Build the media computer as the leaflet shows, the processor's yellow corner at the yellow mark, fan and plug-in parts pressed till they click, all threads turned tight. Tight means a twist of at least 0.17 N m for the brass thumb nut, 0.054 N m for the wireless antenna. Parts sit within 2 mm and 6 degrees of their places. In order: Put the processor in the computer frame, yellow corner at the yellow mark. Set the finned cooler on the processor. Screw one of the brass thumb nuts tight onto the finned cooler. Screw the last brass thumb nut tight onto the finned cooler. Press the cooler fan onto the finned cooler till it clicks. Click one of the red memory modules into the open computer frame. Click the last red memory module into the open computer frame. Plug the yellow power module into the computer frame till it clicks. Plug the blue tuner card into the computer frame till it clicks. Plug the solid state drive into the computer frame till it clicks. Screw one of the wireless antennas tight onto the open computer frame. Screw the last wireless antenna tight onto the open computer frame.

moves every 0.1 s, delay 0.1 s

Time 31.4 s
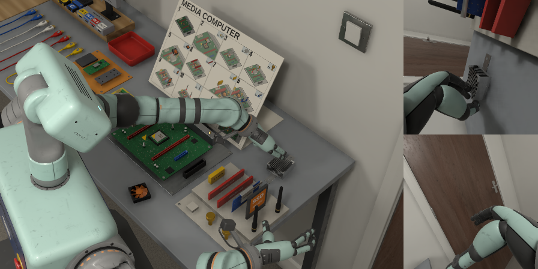C546 R548762436535534587594489467080t513490603i518589604m503590605e476799362 L554819543539584538427503568019t514462600i512423604m503437604e452766530

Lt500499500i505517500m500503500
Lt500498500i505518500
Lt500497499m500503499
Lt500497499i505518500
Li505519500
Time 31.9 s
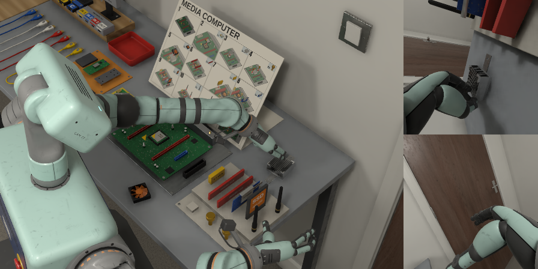C546 R548762436535534587594489467080t513490603i518589604m503590605e476799362 L554819543539584538427503568013t515458599i512423604m503442604e452766530

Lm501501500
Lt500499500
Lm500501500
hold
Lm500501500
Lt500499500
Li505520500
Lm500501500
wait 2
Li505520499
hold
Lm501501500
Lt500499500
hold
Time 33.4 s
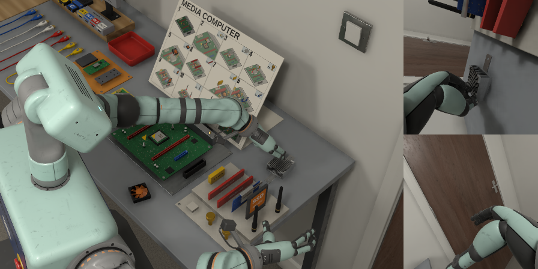C546 R548762436535534587594489467080t513490603i518589604m503590605e476799362 L554819543539584538427503568007t515455598i513425604m503445603e452766530

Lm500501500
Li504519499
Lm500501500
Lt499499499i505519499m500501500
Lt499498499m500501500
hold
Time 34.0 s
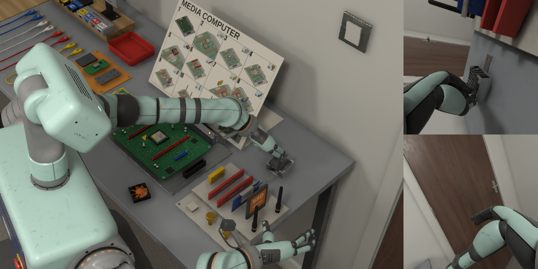C546 R548762436535534587594489467080t513490603i518589604m503590605e476799362 L554818543539584538427503568003t515453598i513429604m503447603e452766530

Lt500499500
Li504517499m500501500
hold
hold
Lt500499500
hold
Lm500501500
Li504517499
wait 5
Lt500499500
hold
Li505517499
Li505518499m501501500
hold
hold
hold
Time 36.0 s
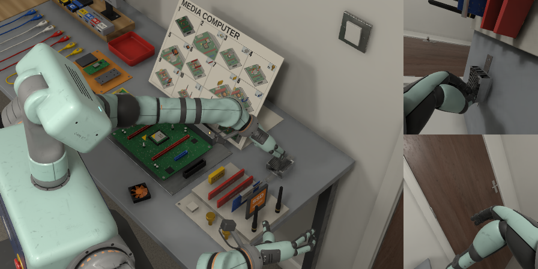C546 R548762436535534587594489467080t513490603i518589604m503590605e476799362 L554818543539584538427503568000t515450598i513430604m504449603e452766530

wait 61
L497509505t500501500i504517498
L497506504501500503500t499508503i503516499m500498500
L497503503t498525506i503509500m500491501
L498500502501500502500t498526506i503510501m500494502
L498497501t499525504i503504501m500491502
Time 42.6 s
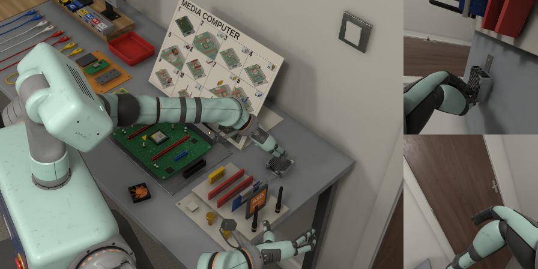C546 R548763437535534587594489467080t513490603i518589604m503590605e476799362 L554818543538584538427503568005t514459601i514435605m504447603e452766531

L498495500501500500500t500512501i503507500m500497501
L500493498t500511501i502499500m500493501
L501491496t500502500i502501500m500499500
L501492494t500506500i501494500m500494500
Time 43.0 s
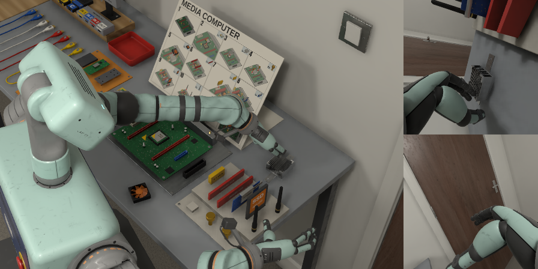C546 R548763437535534587594489467080t513490603i518589604m503590605e476799362 L554817543539584538427503568030t513482604i517440605m504439605e451766532

L503494492501499500500t500501500i500498500m500499500
L504496489t500506500i499493500m500494500
L504497488500499501500t500502500i499498500m500499500
L505497488500499502500t500507500i500493500m500494500
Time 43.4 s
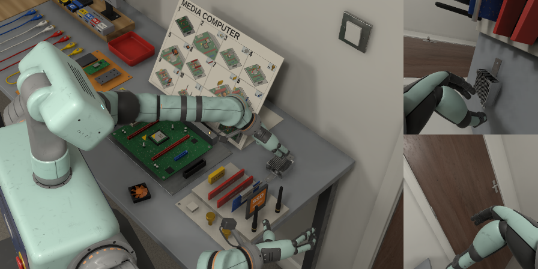C546 R548762437535534587594489467080t513490603i518589604m503590605e476799362 L555814540538584539426502567038t513486605i518435606m504435606e452765532

L505497487500499501500t500502500i500499500m500498500
L504498487500498501500t500507500i500494500m500493500
L504498489t500510500i500490500m500490500
L502498493t500510500m500490500
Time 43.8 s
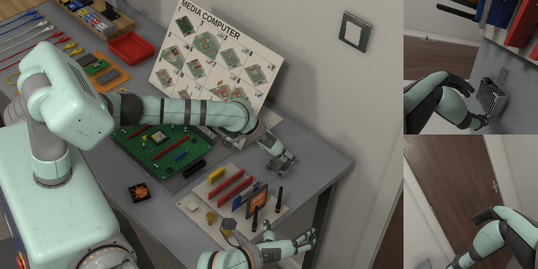C546 R548763437535534587594489467080t513490603i518589604m503590605e476799362 L558814535535585540425500566048t512491605i518430606m504430606e454765530

L500498497501500501500
hold
L499499500500500500500
hold
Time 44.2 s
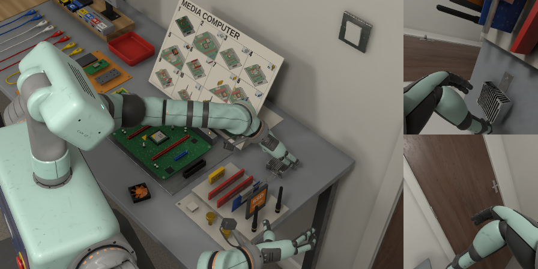C546 R548763437535534587594489467080t513490603i518589604m503590605e476799362 L559814533534585541424499565067t512501605i518421606m504420606e455765529

hold
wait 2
L498498500
hold
L498499500
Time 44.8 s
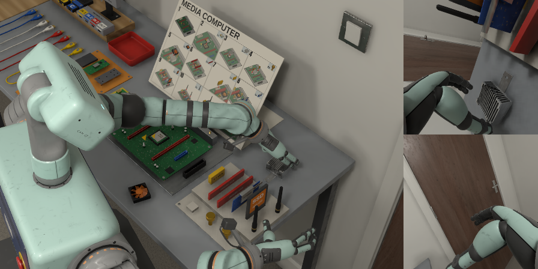C546 R548763437535534587594489467080t513490603i518589604m503590605e476799362 L558814533534585541424499565068t512501605i518421606m504420606e455765529

hold
hold
hold
L500506499
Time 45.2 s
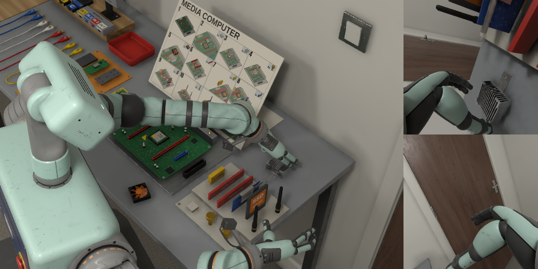C546 R548763437535534587594489467080t513490603i518589604m503590605e476799362 L558814533534585541424499565068t512501605i518421606m504420606e455765529

L501514499
L500516499
L499514499t500498500i500501500m500502500
L499508499t500495500i500504500m500505500
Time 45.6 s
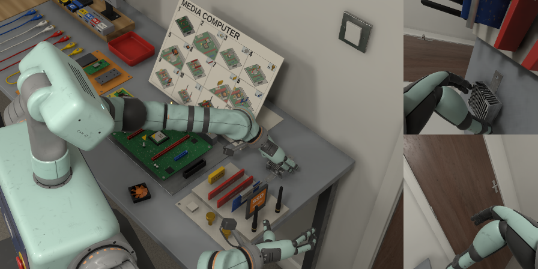C546 R548763437535534587594489467080t513490603i518589604m503590605e476799362 L559819533534585541424499565068t512501605i518421606m504420606e456766527

hold
Lt500496500i500504500m500505500
Lt500496500i500504500m500505500
Lt500496500m500505500
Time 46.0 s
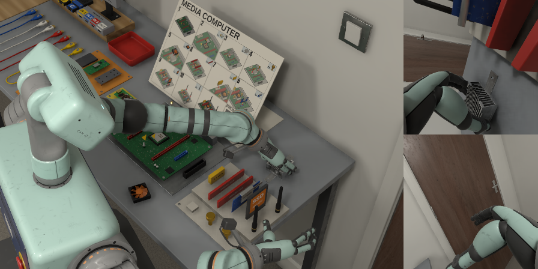C546 R548763437535534587594489467080t513490603i518589604m503590605e476799362 L559822533534585541424499565058t512496605i518426606m504426606e457767526

Lt500496500i500504500m500505500
Lt500501500i500504500m500500499
Li500499500
Lt500492500i500503500m500503500
Lt501482499i500508500m500506500
Lt501477498i500513499m500508499
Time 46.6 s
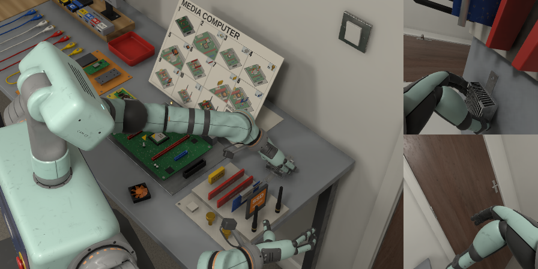C546 R548763437535534587594489467080t513490603i518589604m503590605e476799362 L559822533534585541424499565055t512496605i518428606m504428605e457767526

hold
Lt501479497i500514498m500509498
hold
L499496500
